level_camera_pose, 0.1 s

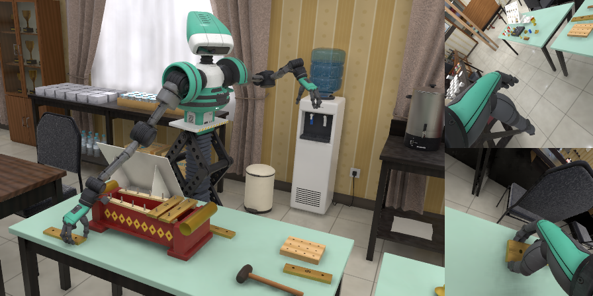R -542 852 1425, 1 100 -1, -70 0 -72, 44, tips 14 12 124, 25 68 125, 7 74 125, -10 40 61, -21 39 55. L 450 415 2092, 0 100 1, -65 -1 76, 96, tips 15 12 123, 21 -106 124, 4 -106 125, -13 -107 122, -28 -104 102. Base. Camera 867, 1 30 95, 100 -4 0
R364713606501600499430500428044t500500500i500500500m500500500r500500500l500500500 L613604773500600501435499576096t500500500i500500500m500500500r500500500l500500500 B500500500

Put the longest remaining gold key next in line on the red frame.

R365713606501600499430500428030t503531494i497484495m499485496r500500498l500500498
